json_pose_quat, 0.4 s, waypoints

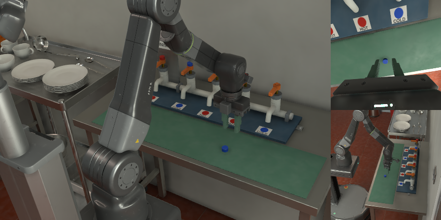R 510 -114 83, 0 0 -100, -12 -99 0, 34. Base. Camera -482 -611 894, 66 51 -55, 56 -82 -9
{"arm": {"position": [0.510, -0.114, 0.083], "rotation": [0.001, -0.998, 0.058, 0.002], "gripper": 0.034}, "base": [0.000, 0.000, 0.000]}

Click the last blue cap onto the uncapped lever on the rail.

{"arm": {"position": [0.479, -0.105, 0.050], "rotation": [0.001, -1.000, 0.002, 0.001]}}
